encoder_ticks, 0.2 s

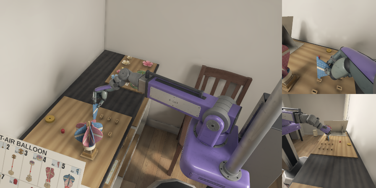R joints 16 84 29 42 -58 -20, 647 -15 184, -1 53 -85, 100 2 -1, 0, tips 15 41 122, 24 55 121, 6 54 123, -8 29 64, -17 31 56. Torso joints 700. Base. Camera 228 800 1026, 17 -76 -63, -94 -32 13
2225,3004,29,2528,1383,1820,0,15,41,122,24,55,121,6,54,123,-8,29,64,-17,31,56,700,0,0,2048

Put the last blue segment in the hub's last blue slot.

2212,3017,43,2546,1325,1769,0,16,53,117,23,51,120,5,48,120,-9,29,63,-17,31,57,700,0,0,2048
